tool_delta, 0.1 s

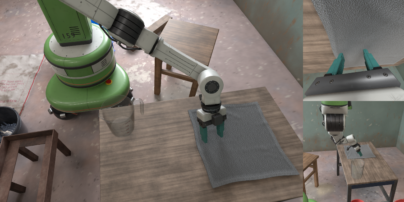R 235 691 315, 17 87 -47, 94 0 35, 59. Camera 723, 0 82 57, 100 0 0

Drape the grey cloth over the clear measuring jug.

R502500504500500500500
